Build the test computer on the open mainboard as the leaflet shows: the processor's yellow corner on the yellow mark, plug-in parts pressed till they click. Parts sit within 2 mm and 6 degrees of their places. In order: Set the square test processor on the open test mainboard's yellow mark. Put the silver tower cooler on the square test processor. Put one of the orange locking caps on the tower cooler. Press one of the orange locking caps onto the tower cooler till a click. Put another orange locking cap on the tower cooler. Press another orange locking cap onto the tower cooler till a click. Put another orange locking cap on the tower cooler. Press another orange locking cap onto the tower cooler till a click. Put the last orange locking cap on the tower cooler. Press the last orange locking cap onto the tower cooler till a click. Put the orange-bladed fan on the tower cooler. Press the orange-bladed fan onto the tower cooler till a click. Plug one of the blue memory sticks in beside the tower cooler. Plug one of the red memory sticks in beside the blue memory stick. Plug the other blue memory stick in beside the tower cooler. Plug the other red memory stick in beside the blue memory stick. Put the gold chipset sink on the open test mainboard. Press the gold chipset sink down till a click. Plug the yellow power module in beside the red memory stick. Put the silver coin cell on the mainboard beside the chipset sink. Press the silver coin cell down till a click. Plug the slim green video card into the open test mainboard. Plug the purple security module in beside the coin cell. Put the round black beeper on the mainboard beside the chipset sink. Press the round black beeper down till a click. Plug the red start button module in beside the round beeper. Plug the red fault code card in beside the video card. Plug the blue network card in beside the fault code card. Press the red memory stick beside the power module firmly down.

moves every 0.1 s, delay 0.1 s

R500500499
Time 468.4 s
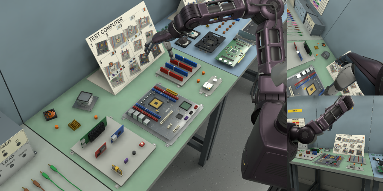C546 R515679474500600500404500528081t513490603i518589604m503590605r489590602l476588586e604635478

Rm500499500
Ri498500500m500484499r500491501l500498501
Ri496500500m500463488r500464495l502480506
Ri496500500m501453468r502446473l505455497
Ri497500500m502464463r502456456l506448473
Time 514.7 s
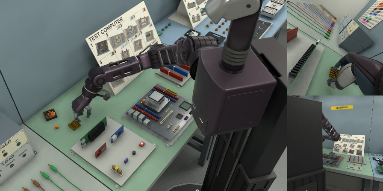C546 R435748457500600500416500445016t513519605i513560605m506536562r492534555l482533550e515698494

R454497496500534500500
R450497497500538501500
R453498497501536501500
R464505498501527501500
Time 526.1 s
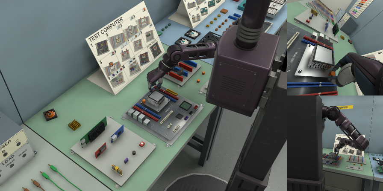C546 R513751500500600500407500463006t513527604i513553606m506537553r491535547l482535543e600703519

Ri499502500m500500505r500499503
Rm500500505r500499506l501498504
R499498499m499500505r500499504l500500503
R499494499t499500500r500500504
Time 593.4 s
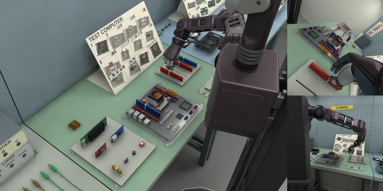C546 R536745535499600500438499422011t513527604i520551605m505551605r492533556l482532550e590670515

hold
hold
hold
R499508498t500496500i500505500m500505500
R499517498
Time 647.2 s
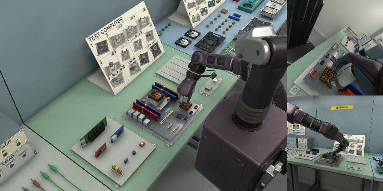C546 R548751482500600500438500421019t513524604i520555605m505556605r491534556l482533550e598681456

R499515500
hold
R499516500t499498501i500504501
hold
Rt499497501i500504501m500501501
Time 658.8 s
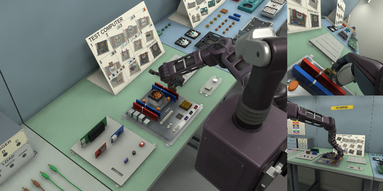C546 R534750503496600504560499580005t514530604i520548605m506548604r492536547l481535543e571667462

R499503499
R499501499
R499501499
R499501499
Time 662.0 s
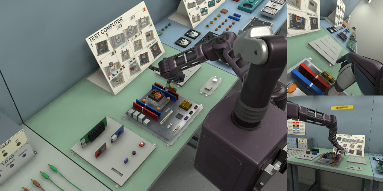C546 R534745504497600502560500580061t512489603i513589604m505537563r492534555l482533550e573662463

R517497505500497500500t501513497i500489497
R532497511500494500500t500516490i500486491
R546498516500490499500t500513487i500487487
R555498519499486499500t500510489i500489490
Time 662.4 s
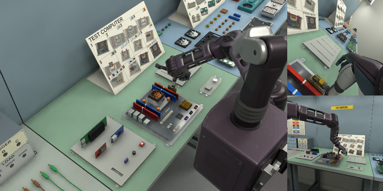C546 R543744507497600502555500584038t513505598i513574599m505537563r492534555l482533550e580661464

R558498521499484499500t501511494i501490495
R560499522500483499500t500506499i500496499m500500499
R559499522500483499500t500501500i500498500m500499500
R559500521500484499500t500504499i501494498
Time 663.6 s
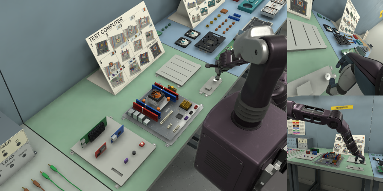C546 R590751525500600500514500599020t514517591i514561591m505537562r492534556l482533550e611662458

hold
hold
R498499499
R498499499
hold
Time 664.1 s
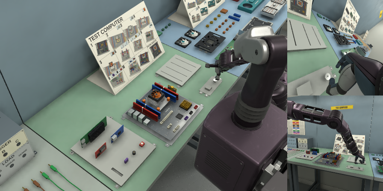C546 R590751525500600500515500599020t514517591i514562591m505537562r492534556l482533550e611662458

R499499499
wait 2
R500506499
R501512500
R500516500
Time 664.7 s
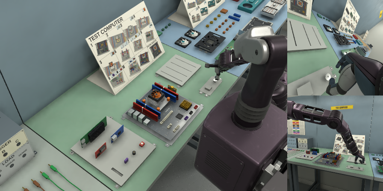C546 R590752525500600500515500599020t514517591i514562591m505537562r492534556l482533550e611662458

R500516499
R500513499
R500509498
R500504499
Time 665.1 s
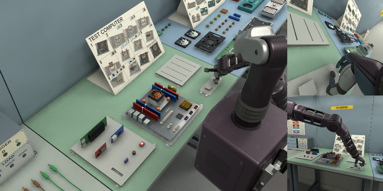C546 R590758526500600500514500599020t514517591i514562591m505537562r492534556l482533550e607667459

hold
R499499499
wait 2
Rt500505500i500495501
hold
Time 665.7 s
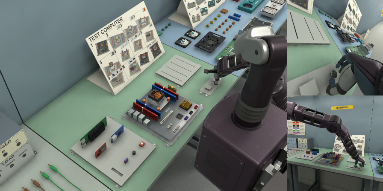C546 R590760526500600500515500599020t514517591i514562591m505537562r492534556l482533550e606668459

hold
Ri501494500
Rt501502500i501494500
Rt500498500i501494500
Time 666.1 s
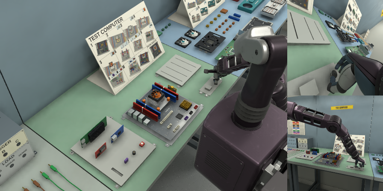C546 R590760526500600500515500599012t514522591i514556592m505537562r492534556l482533550e606668459

Rt500496500i501494500
Ri500494500
Ri501494500
Ri501494499
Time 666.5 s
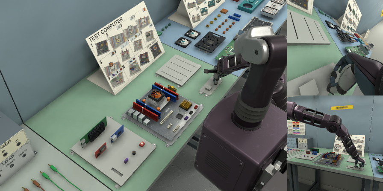C546 R590760526500600500515500599011t514520591i515549592m505537562r492534556l482533550e606668459

Rt500502499i501498498
Rt500506498i500497497m500500498r500500498l500500499
R498494496m500500497l501500498
R494485491500501500500i501495497r500500497
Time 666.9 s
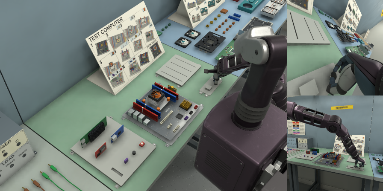C546 R590760526500600500515500599010t514519591i516547592m505537562r492534555l482533550e606668459

R488478484500503500500m500500497l501500498
R482476477500505500500r500500498l500500498
R481478475500506500500
R483482478500505500500m500500497r500500498l500500498
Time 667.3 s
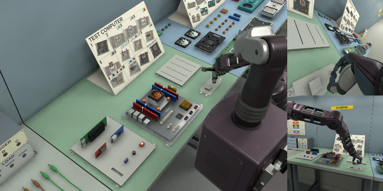C546 R586753521500600500517500598009t515521591i516549593m505537558r492534553l483533548e612662458

R488489485
R494495493r499500498l500501498
hold
hold
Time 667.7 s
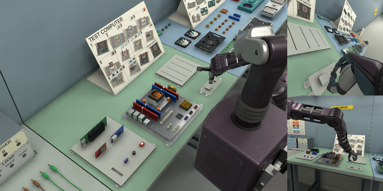C546 R580747514500600501523499597009t515521591i516549593m505537555r492534550l482533545e615660457

Rm500501499r500501499l500501499
hold
R500500498
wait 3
B498503503
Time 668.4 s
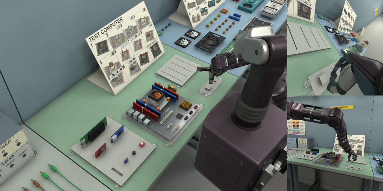C546 R581747514500600500523500597009t515521591i516549593m505538554r492535549l482534544e615660457

B491512511
B482525522
B473536532
B469542537
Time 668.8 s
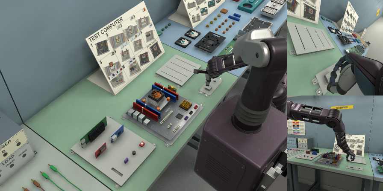C546 R574748509500600499520501598009t515521591i516549593m505538554r492535549l482534544e610660452

B468543538
B471539535
B477530528
B486518517
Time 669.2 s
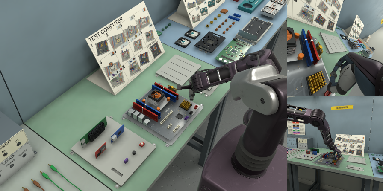C546 R552747485500600501508499600009t515521591i516549593m505538554r492535549l482534544e594660434

hold
hold
hold
hold
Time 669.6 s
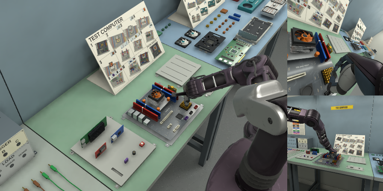C546 R547747479500600501505499600009t515521591i516549593m505538554r492535549l482534544e591660429

hold
hold
hold
hold
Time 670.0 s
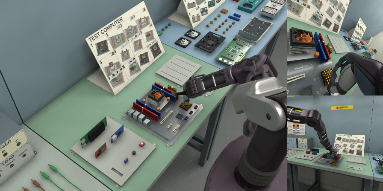C546 R547747480500600500506500600009t515521591i516549593m505538554r492535549l482534544e591660430

hold
hold
R494502489500502500500
R489505478500503500500
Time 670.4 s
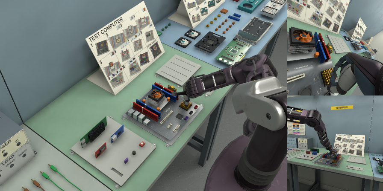C546 R547747480500600500506500600009t515521591i516549593m505538554r492535549l482534544e591660430

R485509471500505500500
R484511470500505500500
R488515477500504500500
R493516486
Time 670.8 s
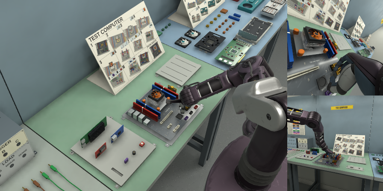C546 R542750471500600500511500599009t515521591i516549593m505538554r492535549l482534544e588662430

R497511494500501500500
hold
hold
hold
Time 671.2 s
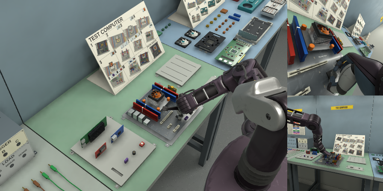C546 R540755466500600500514500599009t515521591i516549593m505538554r492535549l482534544e584665430

hold
hold
R500499500
hold
R500499500
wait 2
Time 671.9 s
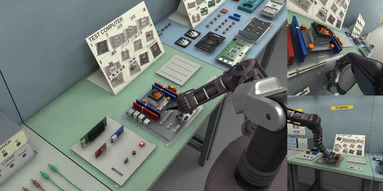C546 R540755467500600500514500599009t515521591i516549593m505538554r492535549l482534544e585665430

hold
R500501500
R501503501
R501504500
R500504499
R500503499
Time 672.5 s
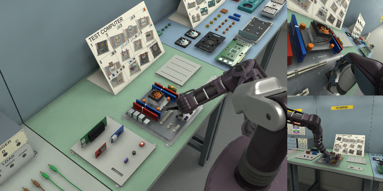C546 R540756467500600500514500599009t515521591i516549593m505538554r492535549l482534544e584666430

R500502500
R499501499
R499500499
hold
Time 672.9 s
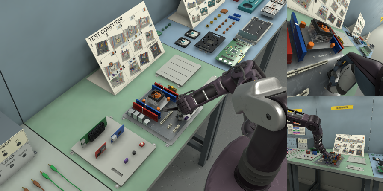C546 R540758467500600500514500599009t515521591i516549593m505538554r492535549l482534544e584666430

hold
Rt500501499i500497498
Rt500500499i500499500
Rt500498500i500502500
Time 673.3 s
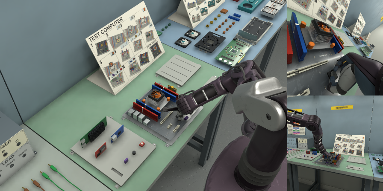C546 R540758467500600500514500599010t515521591i516549593m505538554r492535549l482534544e583666430

Rt499495500i500505500
Rt499494500i499512499m500499502r500500502l500500501
Rt500499500i499509499m500499504l500500502
Rt500503500m500499506l500499503
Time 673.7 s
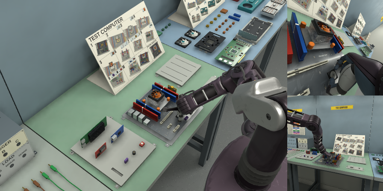C546 R540758467500600500514500599018t514516591i515556592m505537555r492535550l482534544e583666430

Ri499501500m500500505r500500502
R500499498i499500500m500500504l500500502
R500498497r500500502l500500501
R500497497l500500501
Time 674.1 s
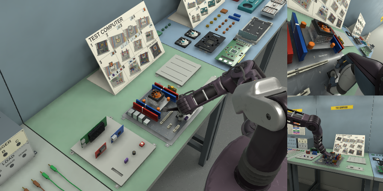C546 R540758467500600500514500599016t514519591i514559592m505537561r492535552l481534547e584666430

R500497498m500500501r500500502l500500501
R500497498
Rl501500501
Rr500500501
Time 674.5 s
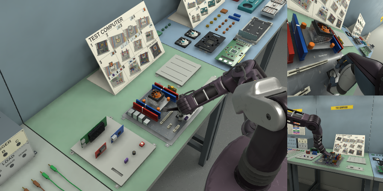C546 R540757466500600500514500599015t514520591i514559592m505537562r492535554l481534548e584666430

hold
Rr500499501l500500501
Rt501505500i501495500l500499501
hold
Ri500495500
Ri500495500
Rt500501500i501495500
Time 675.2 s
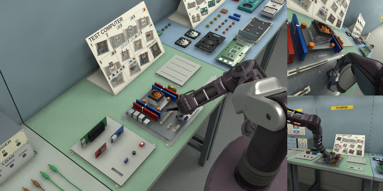C546 R540757466500600500514500599009t515524591i515554592m505537562r492534555l482533550e584666430

Rt500502500i501495500
Rt500503500i501494500
Ri500495500
Rt499503500i500495500
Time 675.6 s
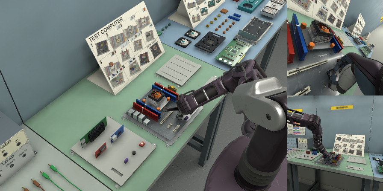C546 R540757466500600500514500599004t515526591i516549592m505537562r492534555l482533550e584666430

Rt499504499i500495499
Rt500504499
Rt500504499
R500500499t500504500
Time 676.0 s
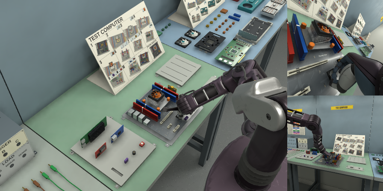C546 R540757466500600500514500599000t514530590i516543592m505537562r492534555l482533550e584666430

R500502499t500504500
R499504499t500504500
R499505499t500500499i500499499
R500505499t501502498i501497498m500500498r500500499l500500499
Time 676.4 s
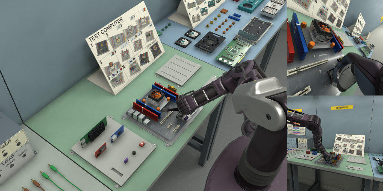C546 R540758466500600500514500599000t514533591i516543592m505537562r492534555l482533550e584666430

R501506499t501504498i501495498r500500498l500500498e494501501
R500508499t501508496i501492496m500500497r500500497l501500498e493501501
R500509498t502510495i502490494m500500497l501501498e495504500
R500511498r500500498l501501498
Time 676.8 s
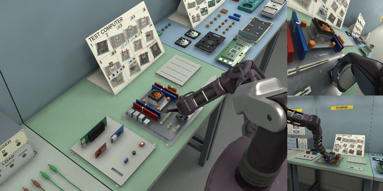C546 R540759467500600501514499599000t514533589i517542590m505537560r492534554l482533548e582666430

R500513498m500500497r500500498
R501515498i501492496r500500498l500500498
Rm500500497r500500498
Rt502510497r500500498l500500498
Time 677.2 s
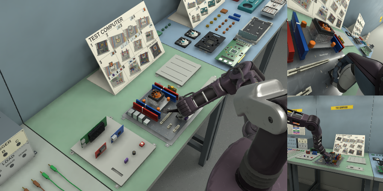C546 R540759467499600502514499599000t514533588i517542589m506537557r492534551l482534546e582667430

Rm500500498r500500498
Rm500500498r500501498l500501498
hold
R500510498t501507498i500494498
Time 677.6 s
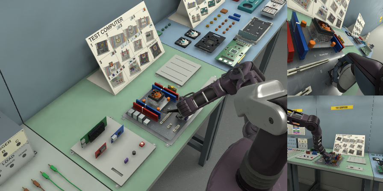C546 R540759467499600502514499599000t514533588i517542589m506537554r492534549l482534544e582667430

R500503498t500498501i499504501m500500503r500500502l500500502
R499497498t499488504i498514503m500499506r500499503l501498506
R499493499t499484503i497520503m500499507r500499506
R494487496500499500500t499484503i497518502m500500505l500499502
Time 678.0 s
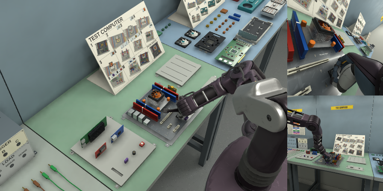C546 R540759467499600500514500599000t515533588i518543589m506537555r492534549l482534544e583666430

R486479494500496500500i498509500m500501504l500500502
R476473491500492500500t500497499r500500502
R466472489500488500500i499500500
R464474488500487500500
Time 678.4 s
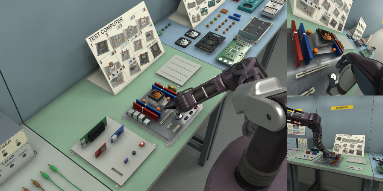C546 R535751465500600500508500600020t513517592i514562592m506536562r492533554l482533549e584663431

R469479490500490500500e490491503
R480486493500494500500
R490493496
hold
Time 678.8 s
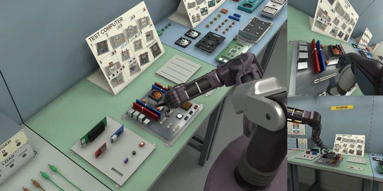C546 R523743461500600500494500600020t514517590i514562592m506537563r492533555l482533550e580660432

R500500499
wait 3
Rt500499501i500501501
Rt500496507i500506508m499501509
Rt501486513i501517513m498511528
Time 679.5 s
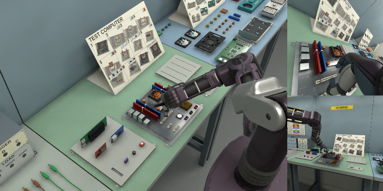C546 R522742461500600500493500600020t514517590i514562592m506537563r492533555l482533550e580660432

Rt500477512i503523511m499535540
Rt499477506i506519504m500547532
Rm501541515
Ri504503499m502525502
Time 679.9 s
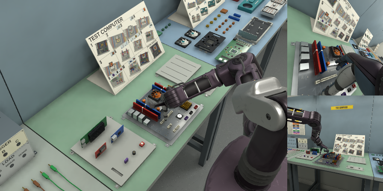C546 R522742461500600500493500600068t514496605i516587605m504565603r492533555l482533550e580660432

hold
Ri501503499
R492498497500498500500t500511501i500489500m500488500
R478497492500495500500m500488500
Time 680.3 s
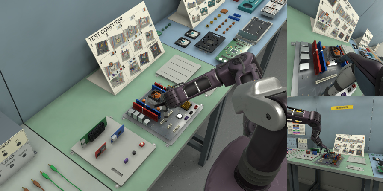C546 R522742461500600500493500600081t513490603i520587605m506589605r492533555l482533550e580660432

R462495488500490500500t500514501i500489500m500488500
R450493484501485500500t500512500i500490500m500488500
R443492481501481500500t500512500i500488500m500488500e462500500
R440492480500479500500t500512500i500489500m500488500e460497499
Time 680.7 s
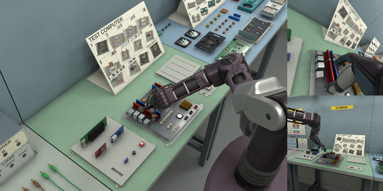C546 R508740457500600500480500598057t513504605i520574606m506575605r492533555l482533550e571661432

R437492480500477500500t500502500i500501500m500499500e458497496
R438492480500476500500t500508499i500498499m500496499r500501499l500500499e458499493
R438491480500476500500t500503500i500497500m500496500r500501500l500500501e459498491
R439491480500477500500t500504500e458499488
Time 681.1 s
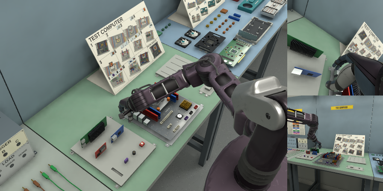C546 R479737448500600500446500584038t513515604i520565605m505565605r492534555l482533549e554660431

R441491481500480500500t500504500i500497500m500497500l500500501e458501485
R444492481500482501500t499500500i500499500m500499500e458502482
R455498484501486501500e466505482
R471506490501492501500t500499500e474507484
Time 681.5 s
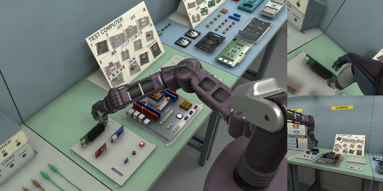C546 R455734441501600500425501566031t513518604i520562605m505561605r492534555l482533550e536660424

R486510494500496501500e485510490
R495507497
hold
hold
